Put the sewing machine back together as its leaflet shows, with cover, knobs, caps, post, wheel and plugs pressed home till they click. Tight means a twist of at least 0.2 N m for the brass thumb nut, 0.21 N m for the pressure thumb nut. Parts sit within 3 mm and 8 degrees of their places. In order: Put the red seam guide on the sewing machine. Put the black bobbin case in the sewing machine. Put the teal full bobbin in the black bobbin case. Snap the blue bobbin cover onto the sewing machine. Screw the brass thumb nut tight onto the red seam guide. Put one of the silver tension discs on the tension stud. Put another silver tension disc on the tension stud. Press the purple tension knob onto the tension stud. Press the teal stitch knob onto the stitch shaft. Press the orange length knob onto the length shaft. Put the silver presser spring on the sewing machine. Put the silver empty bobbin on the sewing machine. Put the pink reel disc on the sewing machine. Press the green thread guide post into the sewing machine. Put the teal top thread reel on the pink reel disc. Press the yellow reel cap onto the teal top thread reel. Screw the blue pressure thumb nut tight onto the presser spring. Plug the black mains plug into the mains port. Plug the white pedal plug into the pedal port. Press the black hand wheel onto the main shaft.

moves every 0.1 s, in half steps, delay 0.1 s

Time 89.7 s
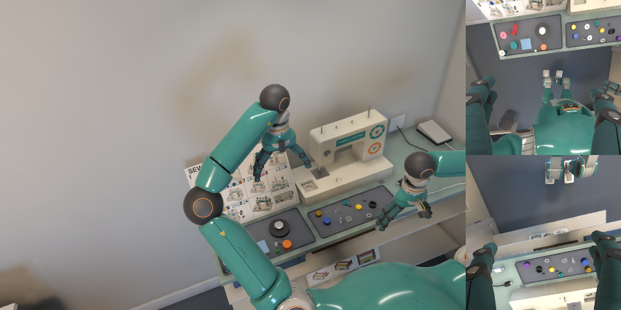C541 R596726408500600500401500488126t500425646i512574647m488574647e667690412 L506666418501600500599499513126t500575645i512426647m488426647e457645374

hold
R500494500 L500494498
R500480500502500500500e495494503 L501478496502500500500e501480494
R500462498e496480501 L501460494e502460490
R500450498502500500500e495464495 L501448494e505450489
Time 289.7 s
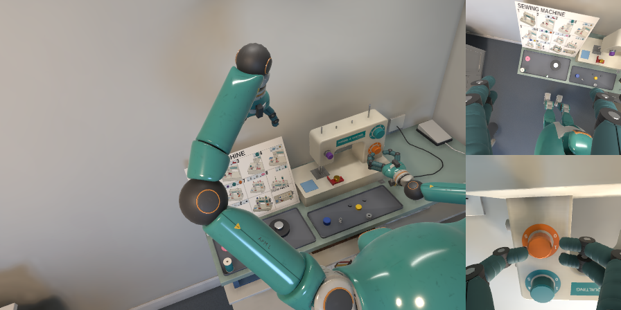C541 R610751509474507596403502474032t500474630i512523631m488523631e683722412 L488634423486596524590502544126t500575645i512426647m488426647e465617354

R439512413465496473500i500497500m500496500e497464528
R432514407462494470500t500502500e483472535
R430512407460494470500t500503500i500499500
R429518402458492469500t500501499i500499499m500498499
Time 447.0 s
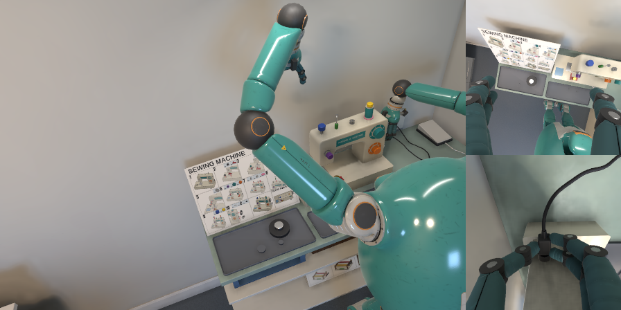C541 R624753541473596493532502405011t500487644i512516646m488515646e688696488 L514634472486596524590502544126t500575645i512426647m488426647e492617403

hold
Rt500526485i500478490m500478490
R502502500t500509496i500492497m500492497
Rt500499500i500501500m500501500
Rt500498500i500502500m500502500
Ri500502500m500502500
hold
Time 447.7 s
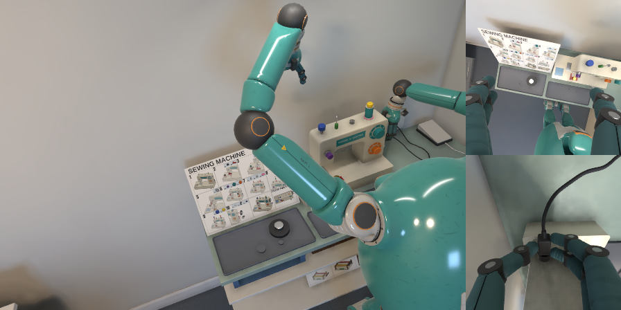C541 R625753541473596492532502405016t500484645i512518647m488517646e689696488 L514634473486596524590502544126t500575645i512426647m488426647e492617403

hold
L500500500
R500496500i500499500
R502490500
R511476505t500494500i500504500m500504500
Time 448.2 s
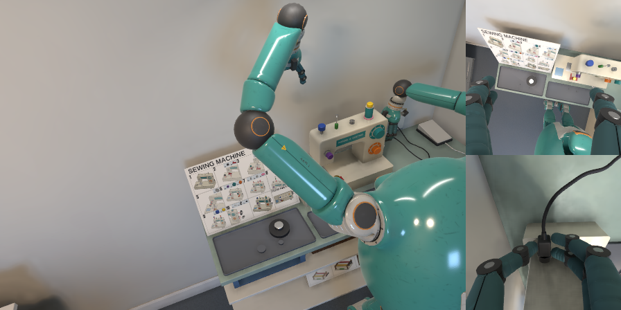C541 R625754541473596492532502405017t500484645i512519647m488518646e689696488 L515634473486596524590502544126t500575645i512426647m488426647e492617403

R525462508t500492500
R531462510
R531470510t500497501m500502500
R523482508
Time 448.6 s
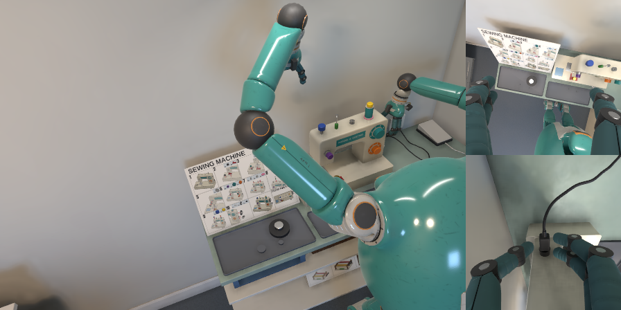C541 R629747543473596493532502405027t500477645i512522647m488521647e691692488 L515634473486596524590502544126t500575645i512426647m488426647e492617403

R512492503
hold
hold
hold
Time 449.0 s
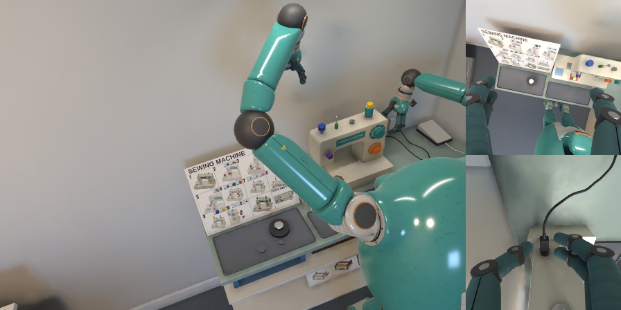C541 R632744543473596493532502405029t500476646i512522647m488522647e692691488 L515634473486596524590502544126t500575645i512426647m488426647e492617403

hold
hold
R500502500
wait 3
B496498500
B484493500
B470488500
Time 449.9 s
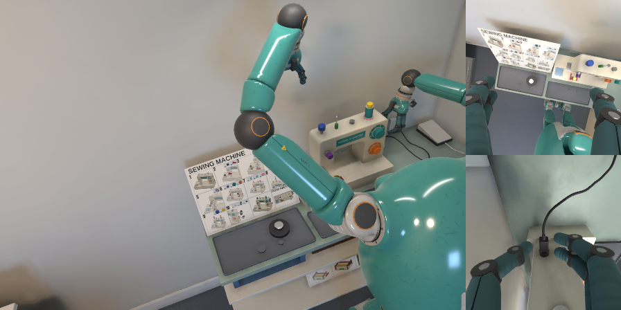C541 R633745543473596492532501405029t500476646i512522647m488522647e693691487 L515635472486596524590502544126t500575645i512426647m488426647e492617403

B459483500
B457482500
B464485500
B478491500
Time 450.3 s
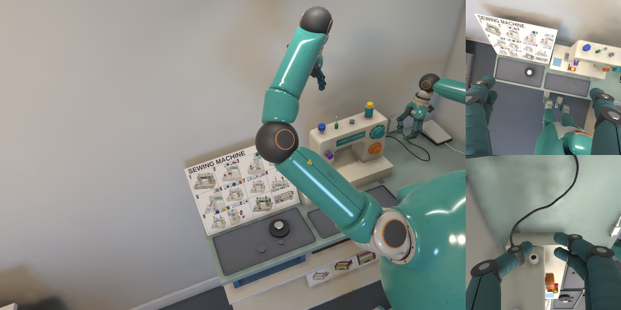C541 R647744526472596493532502405029t500476646i512522647m488522647e706691471 L530633455486596525590502544126t500575645i512426647m488426647e506617387

hold
hold
hold
hold
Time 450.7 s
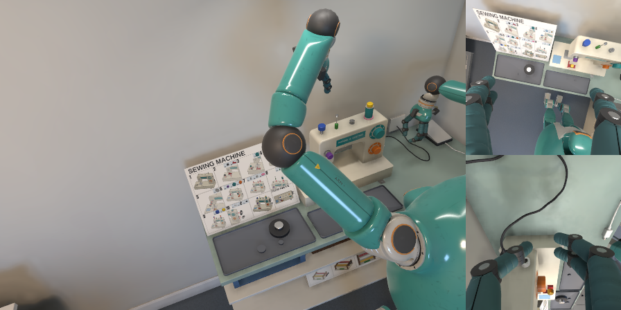C541 R647745526473596492532502405029t500476646i512522647m488522647e707691470 L529635455486596524590502544126t500575645i512426647m488426647e507617385

hold
hold
hold
hold
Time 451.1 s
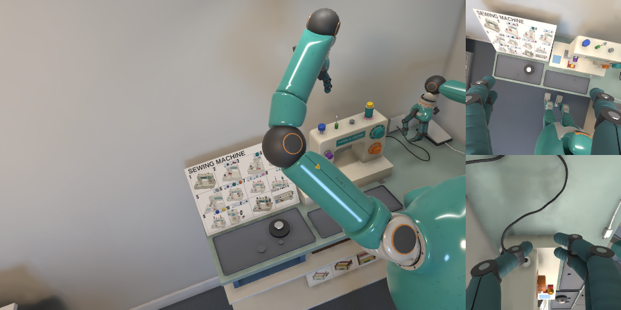C541 R647744526473596493532502405029t500476646i512522647m488522647e707691470 L530634455486596524590502544126t500575645i512426647m488426647e507617386

hold
hold
R498506483
R497516462
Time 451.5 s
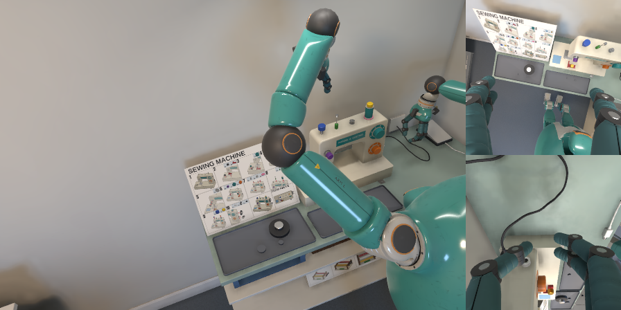C541 R647745524473596493532502405029t500476646i512522647m488522647e708691469 L530634455486596524590502544126t500575645i512426647m488426647e507617386

R496528433500500502500
R495534410
R492540397498502501500
R491542395498502501500
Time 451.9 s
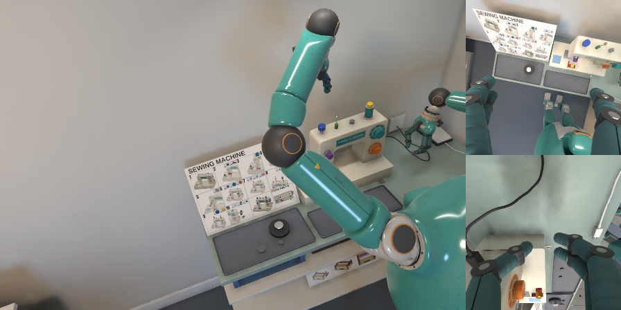C541 R646751510472596493532502405029t500476646i512522647m488522647e716693464 L530634455486596524590502544126t500575645i512426647m488426647e507617386

R491542395
R492540397497500503500e536502470
R494538400
R493536403
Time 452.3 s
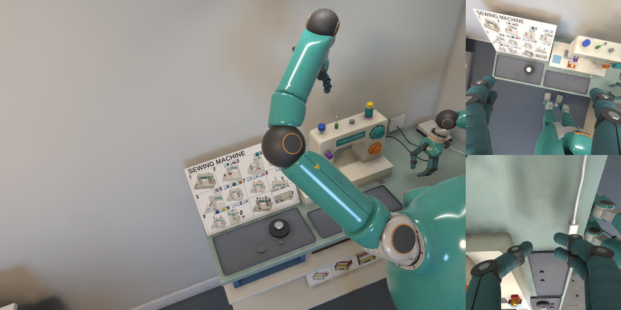C541 R644761484471595492531501405029t500476646i512522647m488522647e727695455 L529634455486596524590502544126t500575645i512426647m488426647e507617386

R494528424498500501500
R495520452
R497510477
hold
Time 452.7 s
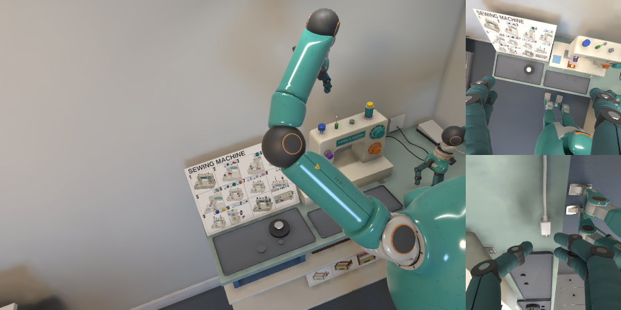C541 R643766473471595491530500405029t500476646i512522647m488523647e729697453 L530634455486596524590502544126t500575645i512426647m488426647e507617386

R500500500
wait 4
R498500501
hold
hold
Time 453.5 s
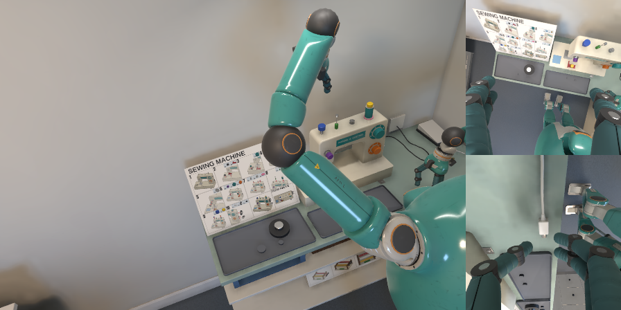C541 R643766472470595491531500405029t500476646i512522647m488522647e729697453 L530634455486596524590502544126t500575645i512426647m488426647e507617386

hold
R502510499
R502520499
R500532498
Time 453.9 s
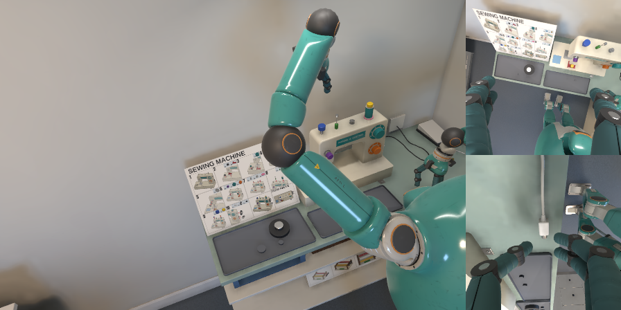C541 R643768472471595490531500405029t500476646i512522647m488522647e729698452 L530634455486596524590502544126t500575645i512426647m488426647e507617386

R500540500
R500540500
R500532500
R500522498
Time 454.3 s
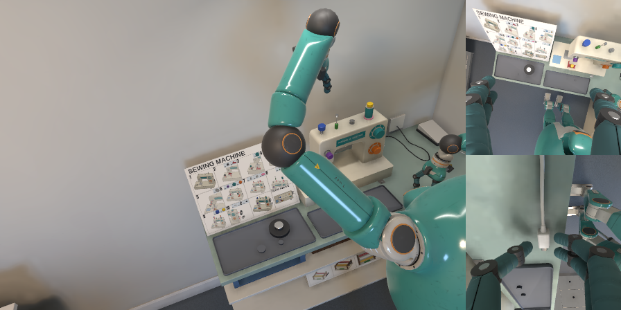C541 R643775472471595490531500405029t500476646i512522647m488522647e728702452 L530634455486596524590502544126t500575645i512426647m488426647e507617386

R500516498t500504500i500496500m500496500
R500508500t500505500i500495500m500495500
Rt500505500i500495500m500495500
Rt500505500i500495500m500495500
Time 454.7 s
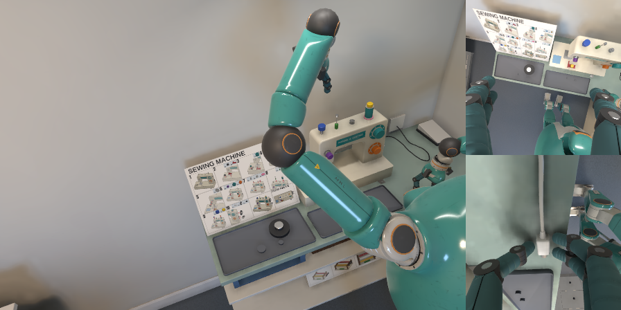C541 R643778472470595490531500405022t500480646i512519647m488519647e728704452 L530634455486596524590502544126t500575645i512426647m488426647e507617386

Rt500505500i500495500m500495500
Rt500505500i500495500m500495500
Rt500501500i500499500m500499500
Rt500510496i500493498m500493497
Rt500520490i500486494m500485493
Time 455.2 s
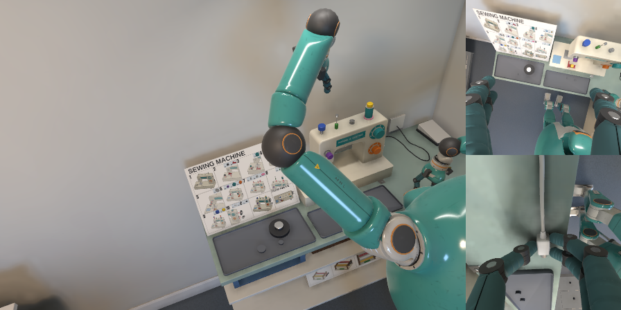C541 R643778472471595490531500405015t500484646i512516647m488516647e728704452 L530634455486596524590502544126t500575645i512426647m488426647e507617386

Rt500526486i500480491m500480491
Rt500522488i500482492m500482492
Rt500517492i500487495m500486494 L500500500
hold
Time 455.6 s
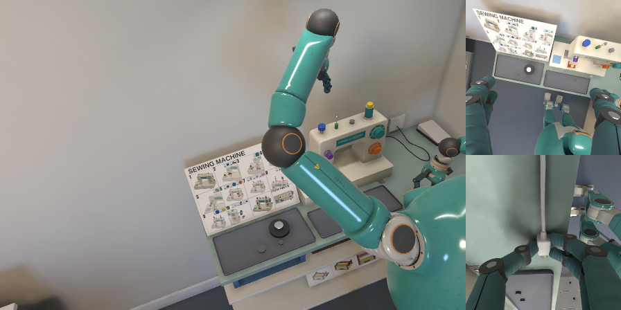C541 R643778472471595491531500405012t500486645i512515646m488515646e728704452 L530634455486596524590502544126t500575645i512426647m488426647e507617386

hold
R500494500
R499486504
R498474526
R495466552
